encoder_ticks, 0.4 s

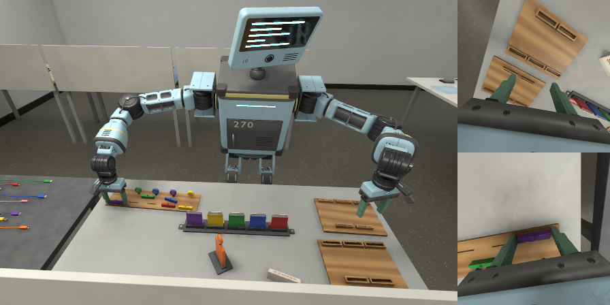R joints 92 81 -97 81 92 -65 -1, 399 -606 22, 0 1 -100, 1 -100 -1, 70. L joints 99 55 -70 85 82 -99 45, 542 394 195, 0 0 -100, 29 -96 0, 70. Torso joints 454. Base. Camera 1160 -49 816, -83 -6 -55, -7 100 1
3098,2972,942,2971,3089,1312,2040,70,3174,2675,1249,3011,2984,920,2556,70,454,0,0,2048

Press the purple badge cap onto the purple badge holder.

3097,2972,942,2970,3090,1313,2039,52,3174,2675,1249,3010,2984,920,2556,70,454,0,0,2048
